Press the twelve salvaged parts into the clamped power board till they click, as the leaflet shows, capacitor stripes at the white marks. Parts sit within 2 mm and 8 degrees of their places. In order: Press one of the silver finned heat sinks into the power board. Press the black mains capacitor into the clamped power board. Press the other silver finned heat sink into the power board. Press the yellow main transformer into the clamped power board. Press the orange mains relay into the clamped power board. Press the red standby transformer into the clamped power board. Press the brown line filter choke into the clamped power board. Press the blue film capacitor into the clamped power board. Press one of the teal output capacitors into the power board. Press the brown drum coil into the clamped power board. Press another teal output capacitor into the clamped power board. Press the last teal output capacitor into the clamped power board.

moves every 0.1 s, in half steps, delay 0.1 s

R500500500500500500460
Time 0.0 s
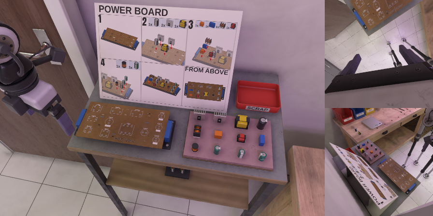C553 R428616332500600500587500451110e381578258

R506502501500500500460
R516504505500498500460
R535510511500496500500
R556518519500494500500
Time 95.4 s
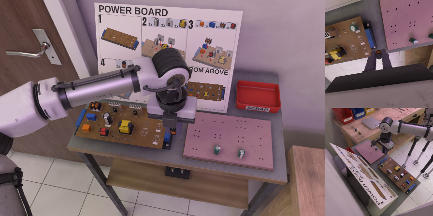C553 R494646343501600500598499481017e412588306

R418518529
R448522518
R474520508
R491512504
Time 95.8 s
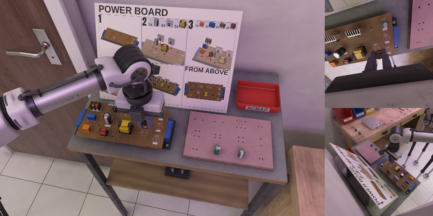C553 R477649348501600500598499481017e402592299

hold
hold
hold
R501516498
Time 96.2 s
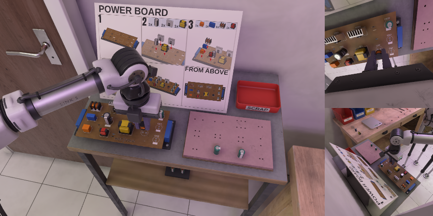C553 R476651349501600500598499481017e402592298

R501528498
R500526500
R500516500
R500510500
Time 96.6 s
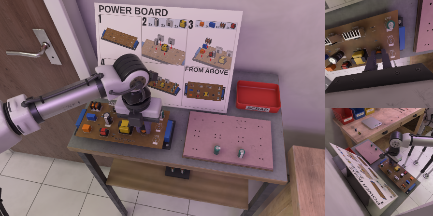C553 R476655349501600500598499481017e401595299

R500510500
hold
hold
R500508500
R500514500
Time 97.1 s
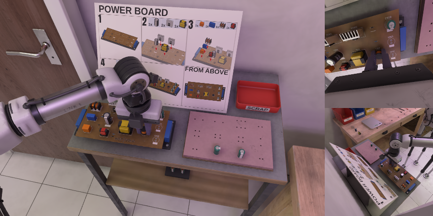C553 R476657349501600500598499481017e401596299

R500518500
R500522500
hold
hold
R500508500e499492497
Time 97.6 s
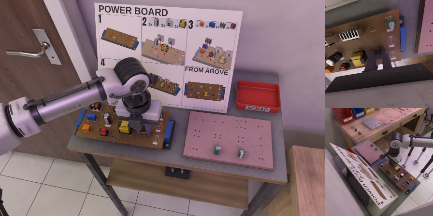C553 R476657349501600500598500481017e401596299

R500498500e501490498
R500496500
R500494500500500500500
hold
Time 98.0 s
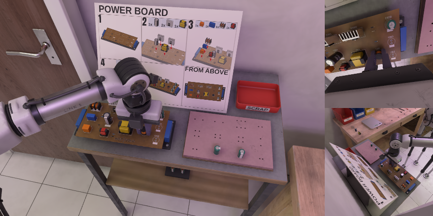C553 R476657349500600500598500481017e401595299

hold
R500496500500500500510
R500498500500500500509
hold
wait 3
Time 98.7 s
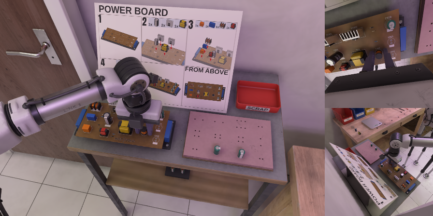C553 R476657349500600500598500481026e401595299

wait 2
R500490500
R500476500
R505456499
R517442494500500500504
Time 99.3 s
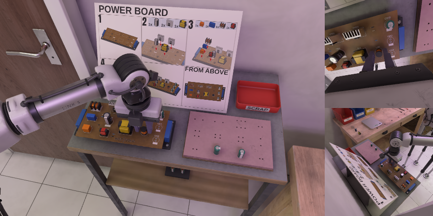C553 R476653349500600500598500481026e401594299

R548452484e530466515
R579470476
R595488472
R598498471e564490542
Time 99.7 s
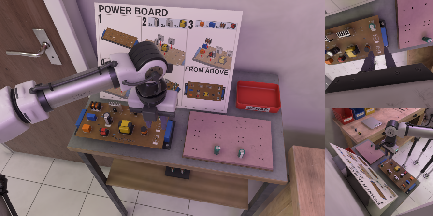C553 R488644345500600500598500481030e407588302

R598502471e569490540
R598506471e570496538
R598512471e574498536
R593518471e576500533
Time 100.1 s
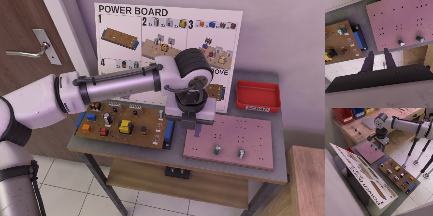C553 R510645339500600500598500481030e422587311

R579528476e565510528
R559536481e550516522
R534534490e527518513
R512526495e510512506
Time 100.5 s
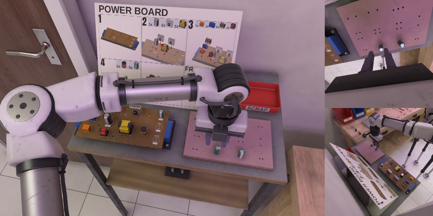C553 R526652334500600500598500481030e437588317

R503514499
hold
hold
hold
R500512500
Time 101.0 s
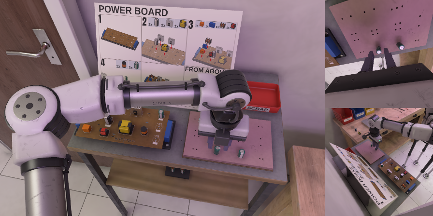C553 R526654334500600500598500481030e438590318

R500524500
R500530500
R500530500500500500478
R500520500
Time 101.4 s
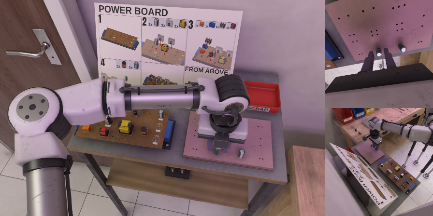C553 R526658334500600500598500481030e438592319

R500510500
hold
hold
hold
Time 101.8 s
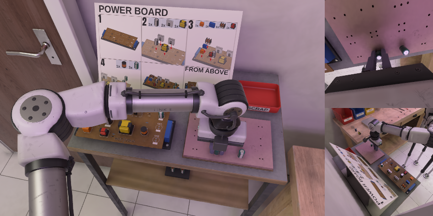C553 R526661334500600500598500481015e438594319

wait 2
R500488500
R499474502500504500500
R493460505500514500500e492480493
R484454507500524500500e487478490
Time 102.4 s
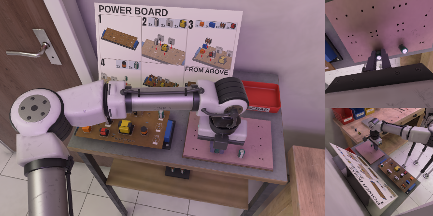C553 R526659334501600500598499480015e438593319

R475458511500532500500e478486490
R469470514499536502500e471496490
R467478518500538500500e473500491
R467486518500538500500e473504491
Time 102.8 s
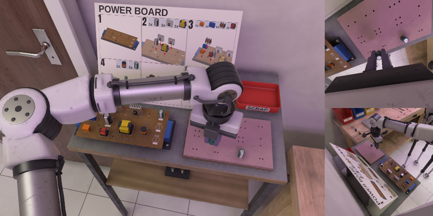C553 R521650336501600500591500458015e434590317

R466490515500538500500e473506491
R465492517500538500500e473508491
R465494517500538500500e473510491
R465496517500536500500e476506490
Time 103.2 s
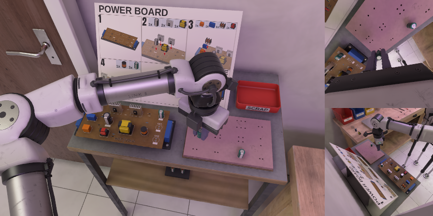C553 R514647340501600500575499433015e427591315

R465496517502536501500e476508490
R466496515502538501500e477510491
R466498515499538502500e477510491
R465498517499538502500e477512491
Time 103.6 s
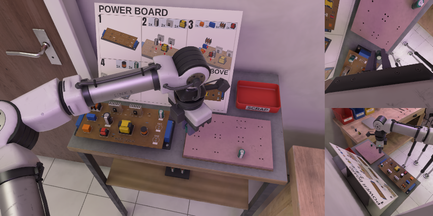C553 R506646343501600500553500415015e422593313

R467500518500536500500e478508490
R467500518500536500500
R465500517500538500500
R466502515500538500500
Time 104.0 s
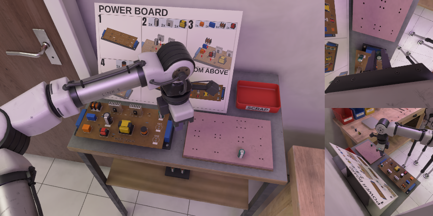C553 R499646347501600500527500404015e417595311

R466504515500538500500
R466506515500538500500
R468508516502534501500e481506489
R473512514502528501500e484506491
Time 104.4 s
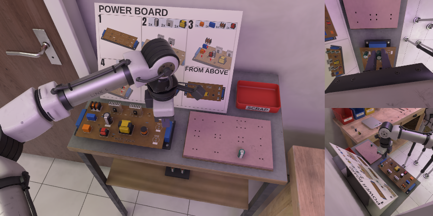C553 R491647350501600499498500400015e412599308

R482514508500520500500e488506493
R489516503500512500500e491508495
R496508502500506500500
R500502500
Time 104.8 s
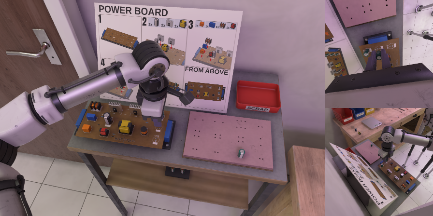C553 R486650352501600500482500402015e410600307

hold
hold
R500516500
R500530500
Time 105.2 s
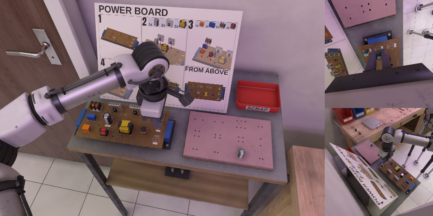C553 R486650352501600500481500402015e410600307

R500528500
R501516498
R501510498
R500510500
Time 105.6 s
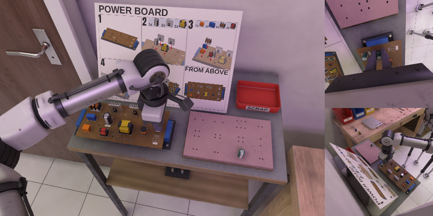C553 R487655352501600500481500402015e409603307

hold
hold
R499500502
R501494503499502502500
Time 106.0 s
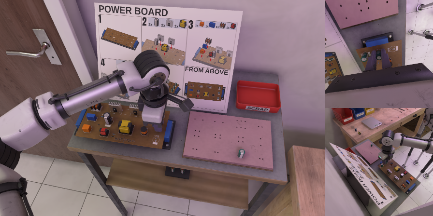C553 R487656352501600500481500402015e409604307

R501496503
R500502500
R500508500
R500510500
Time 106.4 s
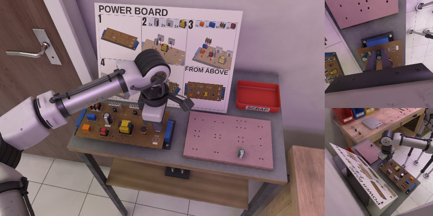C553 R487656352500600500480500402015e410604307

hold
hold
R500508500
R500514500
R500518500
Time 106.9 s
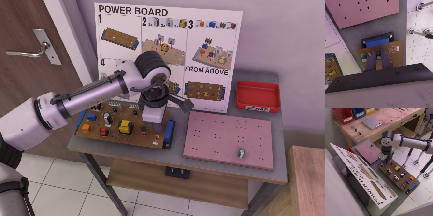C553 R487657352500600500480500402015e410604307

R500522500
R500522500
R500520500
R500510500499500502500e502496501
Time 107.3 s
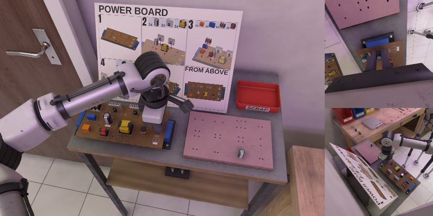C553 R487657352500600500480500402015e410605308

R500498500e502490501
R500496500e502494501
Re502498501
hold
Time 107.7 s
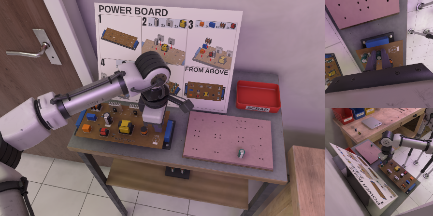C553 R487657352500600500480500402015e409604307

hold
R500498500500500500510
R500498500500500500509
hold
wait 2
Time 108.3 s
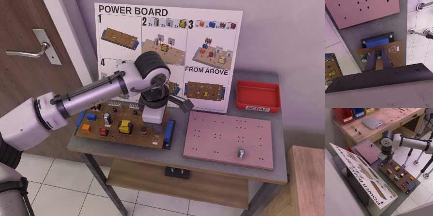C553 R487657352500600500480500402024e409604307

hold
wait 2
R500488500
R503474499
R518454492
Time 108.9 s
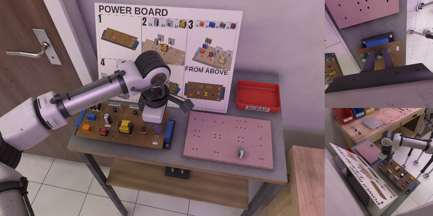C553 R487656352500600500480500402024e410603307

R539442485500500500506e526462511
R565450475
R590468464
R600486459e569482533
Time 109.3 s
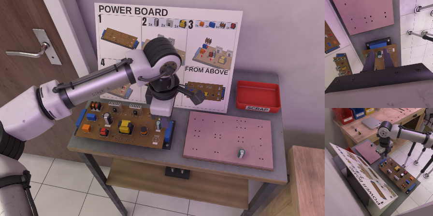C553 R495645349500600500480500402029e415597310

R600496459e574484532
R602498460e575492530
R603502458e579496527
R603508458e585498524
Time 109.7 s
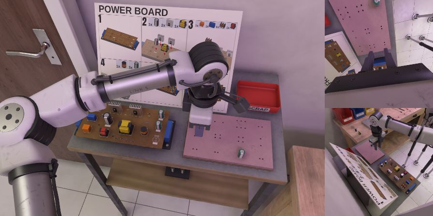C553 R517643340500600500480500402030e432594317

R599516461e581502519
R582532467e570512515
R561546475501498498500e551520511
R535544488e528520507
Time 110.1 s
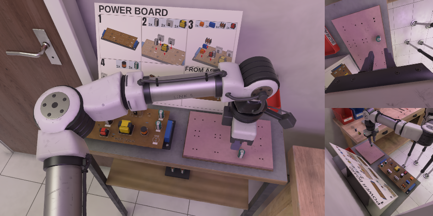C553 R538647332499600500480500402030e450595322

R514532496
R503516499
hold
hold
